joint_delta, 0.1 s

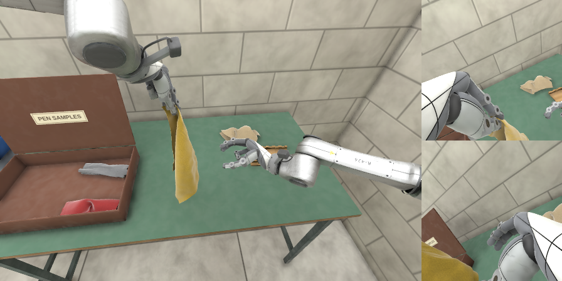R joints 31 67 -48 117 -142 9 -71, 542 -109 1044, 8 95 -31, 100 -9 0, 60, tips 12 13 134, 25 89 135, 7 89 136, -11 43 71. L joints 118 60 -92 115 -97 61 -89, 537 38 1247, 0 -23 -97, -100 0 0, 0, tips 18 -44 134, 28 -53 135, 3 -48 134, -11 -47 60. Torso joints 805. Base. Camera 135 -10 1509, 72 -9 -69, -12 -99 0

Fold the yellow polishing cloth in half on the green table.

R499500501501500500500500t500500500i500500500m500500500r500500500 L502499499499500503501500t502480492i495511496m502507496r500500500
